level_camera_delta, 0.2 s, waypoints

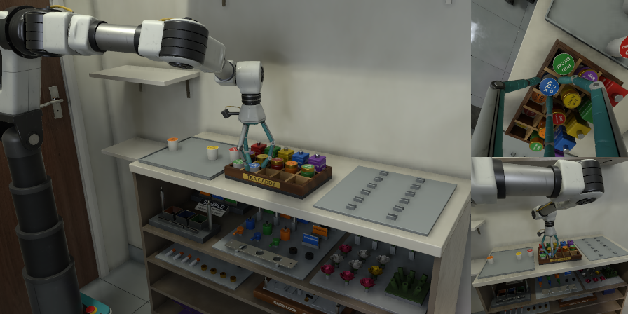R 34 548 1359, 0 100 0, 62 0 79, 45, tips 0 -29 199, 25 14 200, -24 14 199. Base. Camera 604, -2 36 93, 100 4 0

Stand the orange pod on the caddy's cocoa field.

R500500500501500500503t500498500i502501500m498501500 B500500500
